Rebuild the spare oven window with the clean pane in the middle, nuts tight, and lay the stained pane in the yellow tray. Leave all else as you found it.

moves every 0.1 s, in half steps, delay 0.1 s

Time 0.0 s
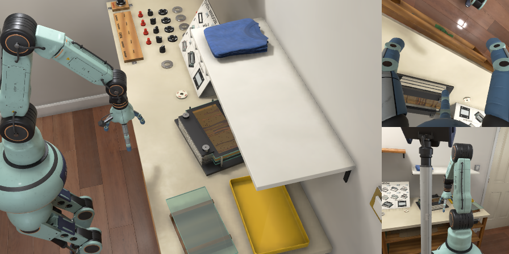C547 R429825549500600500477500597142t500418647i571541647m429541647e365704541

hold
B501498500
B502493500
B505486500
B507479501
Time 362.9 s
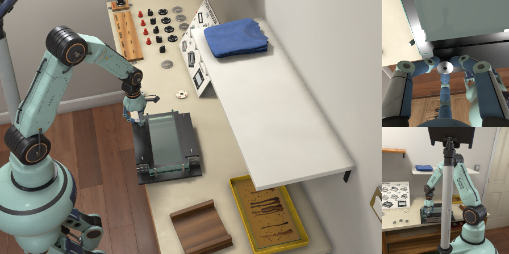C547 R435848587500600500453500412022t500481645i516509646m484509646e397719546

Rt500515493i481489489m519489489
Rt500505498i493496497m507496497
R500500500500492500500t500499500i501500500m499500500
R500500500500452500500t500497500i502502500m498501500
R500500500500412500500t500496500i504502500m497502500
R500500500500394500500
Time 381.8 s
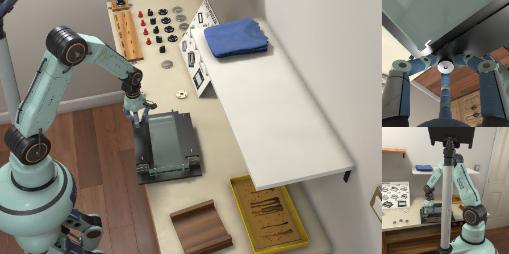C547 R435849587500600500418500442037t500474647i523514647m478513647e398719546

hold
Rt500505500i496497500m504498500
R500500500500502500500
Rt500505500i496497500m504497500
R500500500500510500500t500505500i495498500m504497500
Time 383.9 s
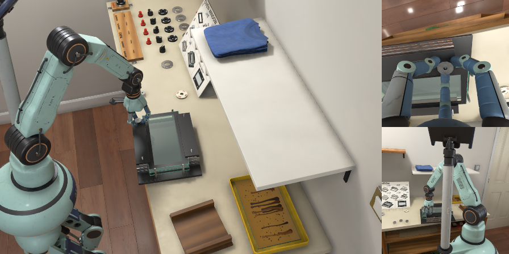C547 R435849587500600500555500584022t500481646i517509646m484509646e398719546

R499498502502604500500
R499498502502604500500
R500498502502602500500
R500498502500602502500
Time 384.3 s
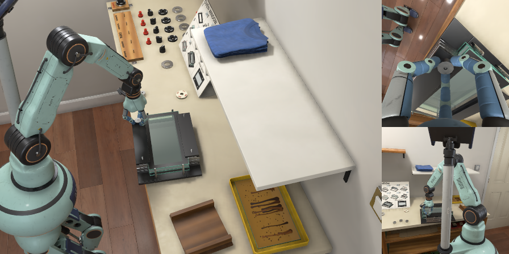C547 R435849587500600500598500521022t500481646i517509646m484510646e398719546

R499498502500604502500i474487484m524484483
R500498502500604500500
R500498502501604498500
R500498502502596500500
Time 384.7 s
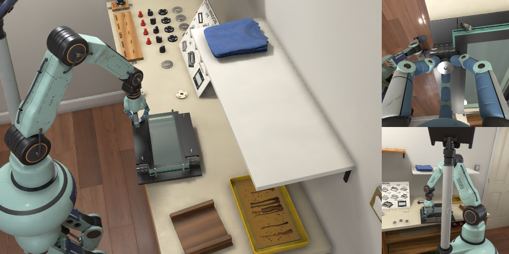C547 R435849587500600500584500446022t500481646i518508646m485510646e398719546

R500498502500562500500
Rt500520490i472490483m522481483
Ri471491483m521479483
hold
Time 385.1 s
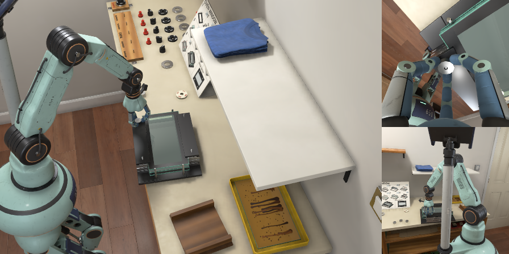C547 R435849587500600500559500419022t500481646i519507646m486512646e398719546

Rt500515492i477493488m518486488
Rt500505498i492498497m506494497
Rt500499500i501500500m499501500
Rt500497500i503501500m497501500
Rt500495500i504502500m496502500
Rt500493500i505505500m493501500
Rt500495500i503505500
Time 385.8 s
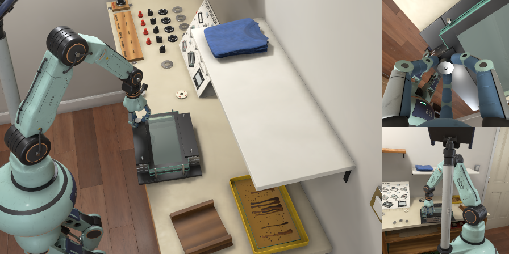C547 R435849587500600500559500419031t500477646i522508646m482515646e398719546

Ri501504500m496499500
Rm498499500
Ri500501500
Ri500501500
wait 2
R500478508500496500500t500496500i503502500m497502500
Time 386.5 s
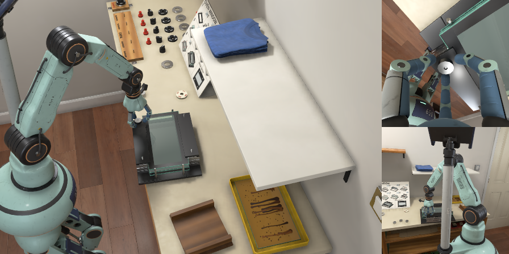C547 R435849587500600500559500419039t500473646i524513647m476514647e398719546

R499458521500490500500
R499458546500476500500m497501500
R500468572500462500500
R499482599500448500500
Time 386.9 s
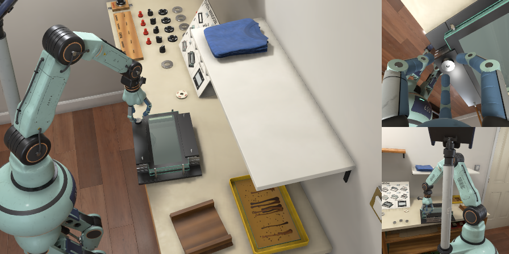C547 R435843591500600500564500423045t500469646i526515647m474515647e395717546

R499494616500438500500
R498500622500436500500
R499500624500434502500
R499500624502434501500
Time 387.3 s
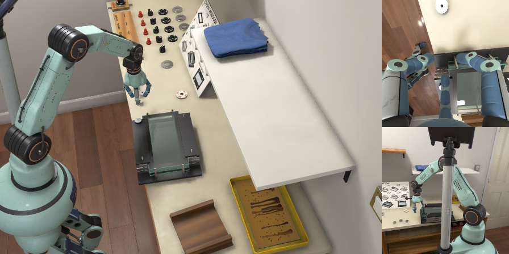C547 R435839613500600499589499455046t500469646i527515647m473515647e396725559

R498504622502436500500
R499514608502444500500
R500526587502454500500
R500544556502470500500
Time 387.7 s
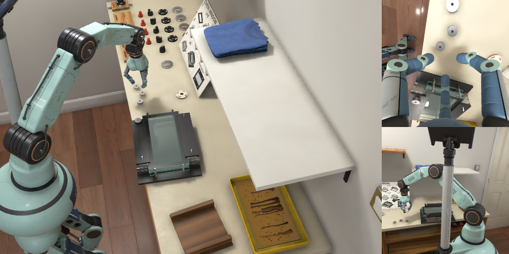C547 R434841642500600499600500507046t500469646i527515647m473515647e397740574

R501558529502484500500
R502562514
R501556504502498500500
R500542500
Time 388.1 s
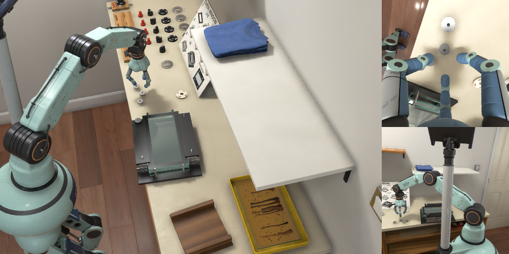C547 R435850650500600499598501522046t500469646i527515647m473515647e398752582

R500526500
R500512500
hold
hold
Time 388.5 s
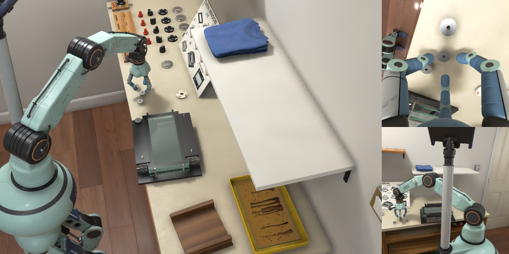C547 R434859651500600500597500523046t500469646i527515647m473515647e399755583

hold
R498514499
R496530499
R494536500
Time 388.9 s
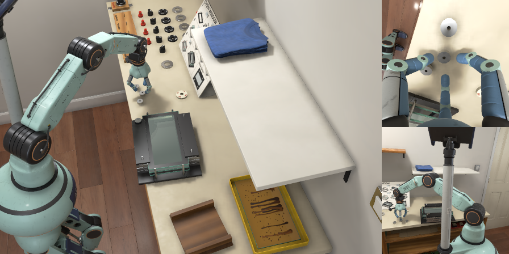C547 R434861651500600500597500522046t500469646i527515647m473515647e399755583

R496532501
R498524500
R498518500
R500510500
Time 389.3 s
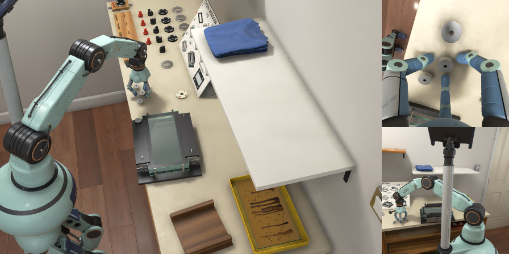C547 R433867651500600500597500522046t500469646i527515647m473515647e400759584

hold
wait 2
Rt500504500i496498500m504498500
hold
Rt500504500i496498500m504498500
